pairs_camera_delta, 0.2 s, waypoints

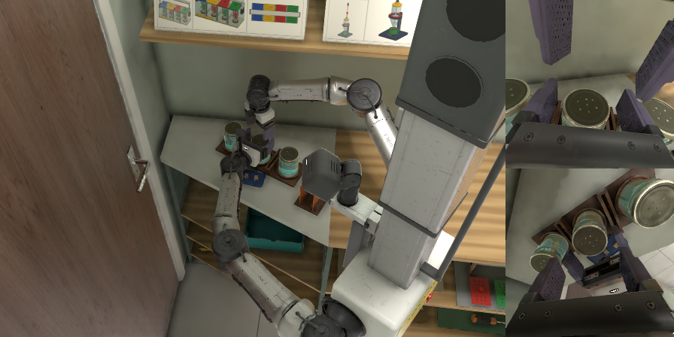R 24 -139 1833, 3 61 79, 61 62 -50, 78. L 24 -102 1873, 54 -62 57, 84 41 -34, 84. Base. Camera 1540, -3 -61 -79

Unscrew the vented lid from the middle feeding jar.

R: position x=+2 y=+33 z=+41 rotation rx=-0.1 ry=+0.0 rz=+0.1 | L: position x=+2 y=+28 z=+38 rotation rx=+0.0 ry=+0.0 rz=-0.1 | base forward=+0 left=+0 turn_left=+0.0
